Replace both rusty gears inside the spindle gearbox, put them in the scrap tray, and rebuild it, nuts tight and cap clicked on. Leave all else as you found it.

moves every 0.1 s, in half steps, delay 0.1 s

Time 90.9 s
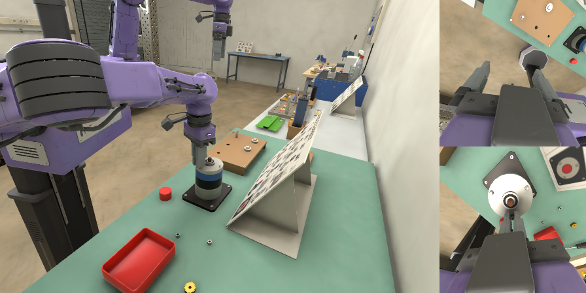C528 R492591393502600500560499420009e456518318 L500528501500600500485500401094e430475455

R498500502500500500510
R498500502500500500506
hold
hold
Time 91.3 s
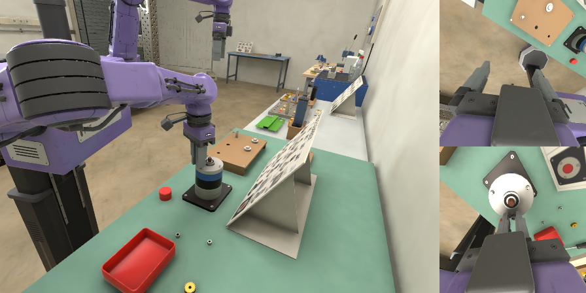C528 R491591393502600500560499420015e456518318 L500528501500600500485500401094e430475455

R502496498500518504500
R502490498500554504500
R502488500500594504500
R502490500500622500500
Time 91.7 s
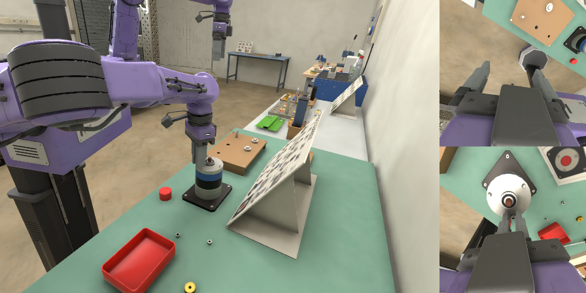C528 R491590393500600500545500411015e457518318 L500528501500600500485500401094e430475455

R500496500500638500500
R500498500500644500500
R500500500502646500500
R500500500500646500500
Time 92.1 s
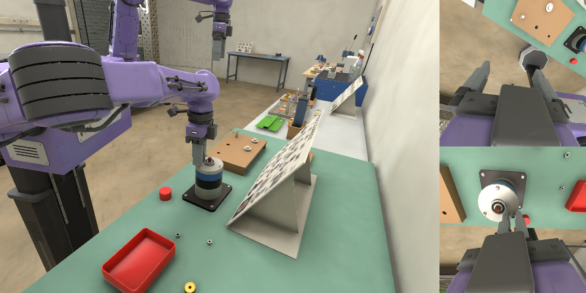C528 R492589393500600500467500406015e457518318 L500528501500600500485500401094e430475455

R498500500500646500500
R500500500500646500500
R500500500500646500500
R500500500500646500500
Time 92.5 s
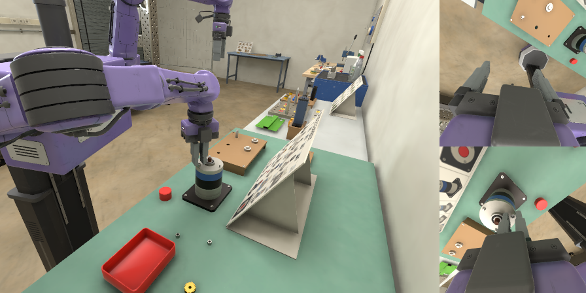C528 R492589393500600500407500464015e457520318 L500528501500600500485500401094e430475455

R500500498500646500500
R500500498500646498500
R500500500500646498500e504518494
R498500502500646500500
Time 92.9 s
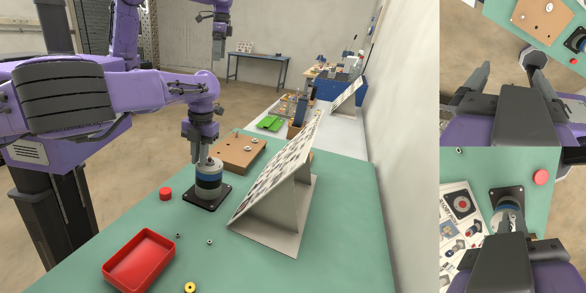C528 R492589393500600500412500547015e458522317 L500528501500600500485500401094e430475455

R500500500500646500500
R500500500500646500500
R500500500500646500500
R498500500500646500500
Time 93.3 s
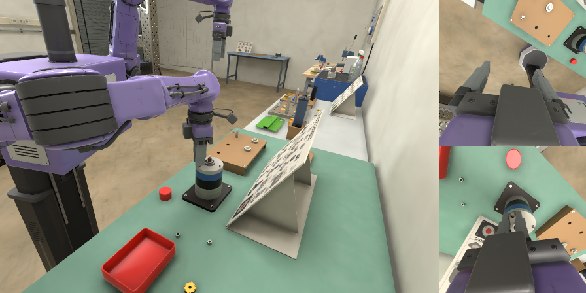C528 R492589393500600500479500598015e458525317 L500528501500600500485500401094e430475455

R500500500500646500500
R500500500500646500500
R500500500500646500500
R500500500500646500500
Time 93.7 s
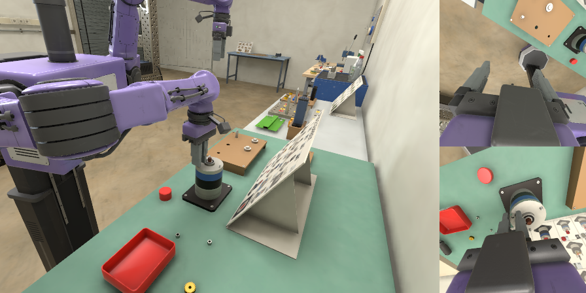C528 R492589393500600500561500579015e459527316 L500528501500600500485500401094e430475455

R500500500500646500500
R500500500500646500500
R500500500500646500500
R498500500500646500500
